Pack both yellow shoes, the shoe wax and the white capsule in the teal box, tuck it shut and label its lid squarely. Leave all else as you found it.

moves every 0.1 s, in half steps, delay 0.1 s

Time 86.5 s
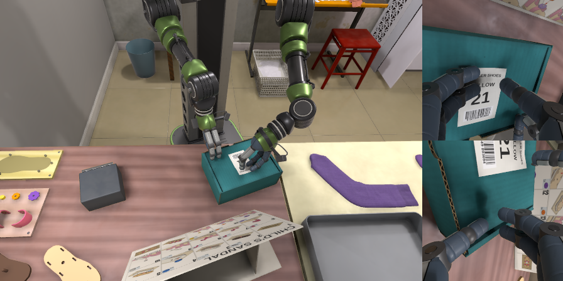C552 R507671368526571434525429434011t500487645i512515647m488514646e459598468 L534669357463590478418457462023t500517645i512476648m488478649e569589454

Rt500495501 L476518572503504500500i500492502m500488502
L475518570i500493502m500490502
Rt500494502 L465516551i500495502m500492502
Rt500493502 L446514520i500496501m500493501
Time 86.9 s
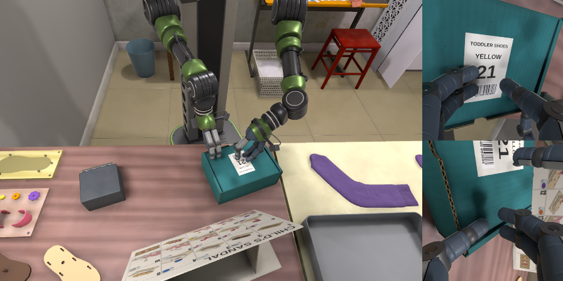C552 R507671368526569433525428435010t500487644i512515647m488514646e459598469 L531669367463591479417458463024t500517645i512476649m488476649e568594465

L447514489i500498501m500495501
Rt500492502 L469514466i500499501m500497501
L496512452i500501501m500499501
Rt500492502 L514510446i500501500m500500501
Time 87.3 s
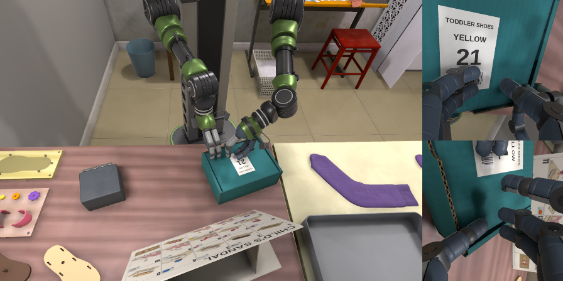C552 R507671368526569433525428435011t500486645i512515647m488514646e459598469 L524670367463591480417458463023t500517645i512478648m488477648e565593464

Rt500492502 L521508444i500499501m500499502
Rt500492502 L524506444499500502500i500498501m500498502
Rt500492502 L520504454i500497501
Rt500491502 L512504473m500495502
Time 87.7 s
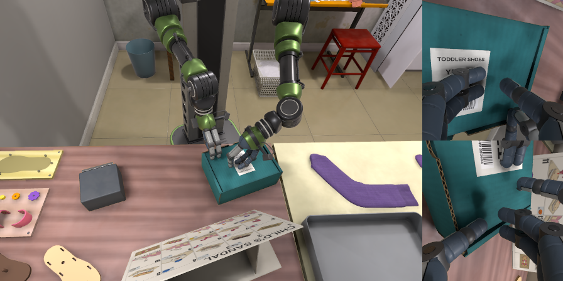C552 R507670368526569433525428435012t500485645i512515647m488514646e459598469 L526670358463591480417458463016t500517645i512484647m488484647e566588452

hold
Rt500491503 L501504498
hold
Lm500494501
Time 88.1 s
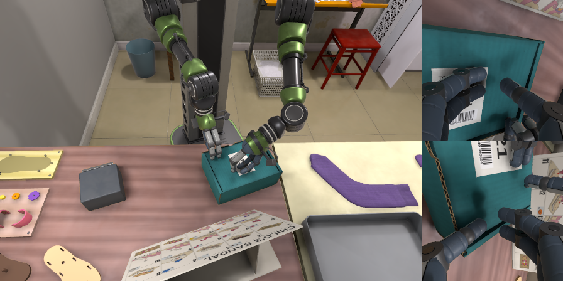C552 R507670368526569433525428435013t500484645i512515647m488514646e459598469 L527670354462590480417458463015t500517645i512485647m488485647e566585447

R500494503 L503490500
R500468503 L502464501
R483446499t500484501i500508500m500509501 L516446521t500508500i500488500m500486500
R455436491t500483499i500516500m500516501 L543444560t500515500i500486499m500487499
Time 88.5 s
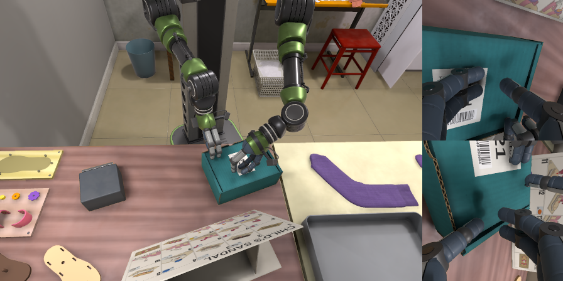C552 R507668368526570433525428435021t500477647i512515647m488515646e459598470 L528667353463591480417458463020t500517645i512481648m488480648e567588451

R431438486t500492498m500514500 L569456598i500490499m500491499
R418442483t500499498 L582464617m500497499
R415444480 L585468619
R413446476 L585468616
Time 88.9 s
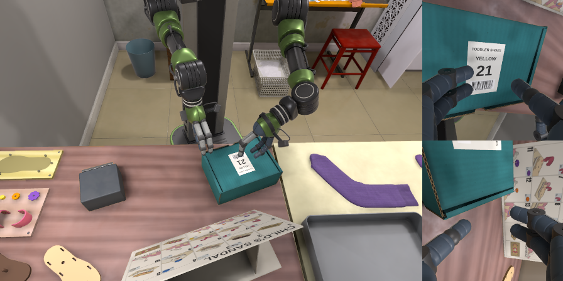C552 R497658366527569433525428435045t500467646i512529647m488529647e460598473 L537660367463590479417458464045t500531645i512470647m488469647e569595468

R429456479t500501500 L585470614
R456472487 L585468614
L583468615
L585468616
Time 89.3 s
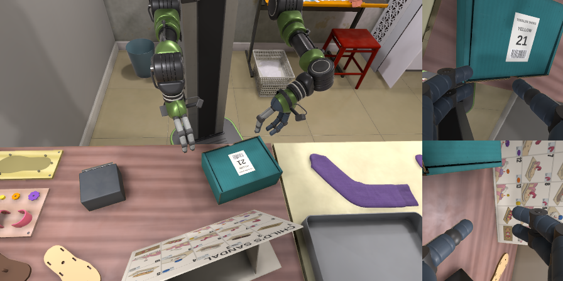C552 R484650362527569433525428435045t500468645i512531647m488530647e464598474 L554654389463590479417457464045t500532645i512469647m488470646e569599492

L568474596
L542484559
L516494524
hold
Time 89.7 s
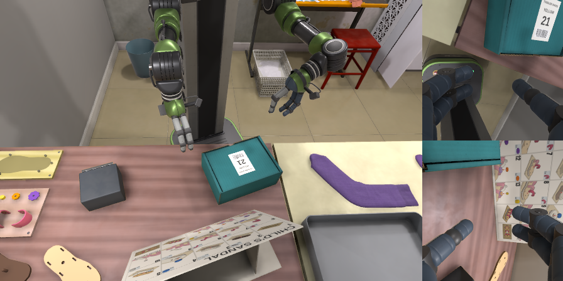C552 R484650362526569433525428435045t500468645i512531647m488530647e464598474 L564650403462590479417457463045t500532645i512469647m488470646e567599500

hold
hold
hold
hold
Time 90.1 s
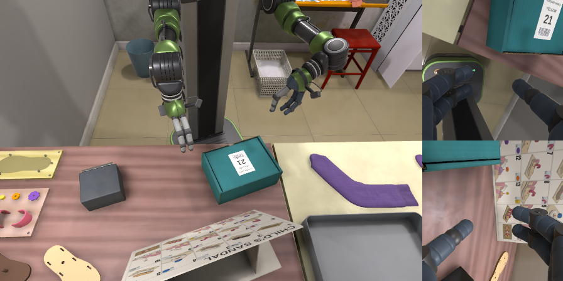C552 R484650362526569433525428435045t500468645i512531647m488530647e464598474 L565650403463591480417458463045t500532645i512469647m488470646e567599501

hold
hold
hold
hold
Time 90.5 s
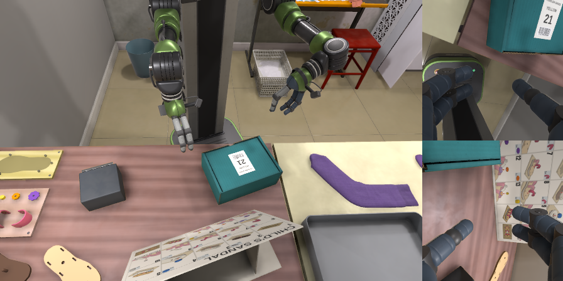C552 R484650362526569433525428435045t500468645i512531647m488530647e464598473 L565650404463590480417458463045t500532645i512469647m488470646e567599501

hold
hold
hold
hold
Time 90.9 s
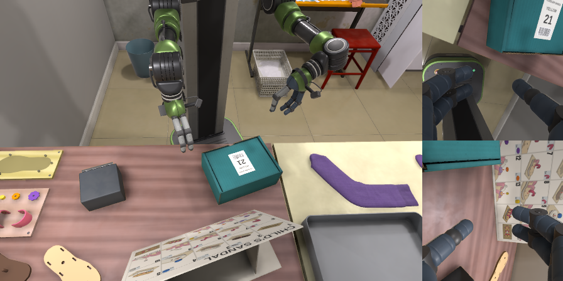C552 R484650362526569433525428435045t500468645i512531647m488530647e464598474 L565650403463590480417458464045t500532645i512469647m488470646e567599501

hold
hold
hold
hold
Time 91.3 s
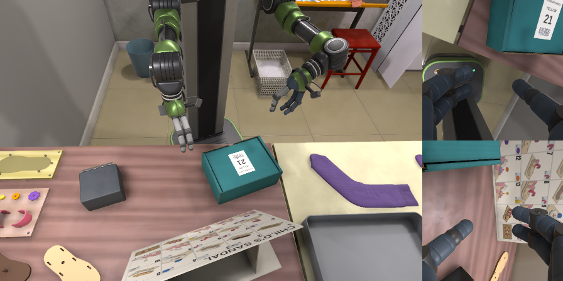C552 R484650362526569433525428435045t500468645i512531647m488530647e464598474 L565650403463590480417458464045t500532645i512469647m488470646e567599501

done
